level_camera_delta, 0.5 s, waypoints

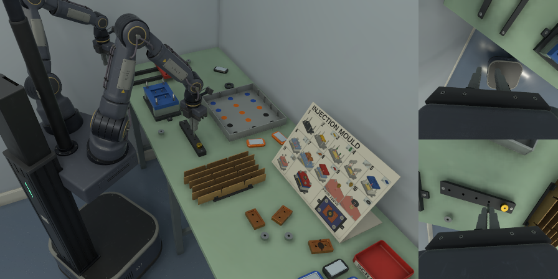R -66 963 1139, 0 100 1, 73 1 -68, 5. L -507 902 1555, 0 100 -1, 80 -1 -60, 30. Base. Camera 1058, 0 67 74, 100 0 0

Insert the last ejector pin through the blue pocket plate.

R450432569499500500495 B500500500
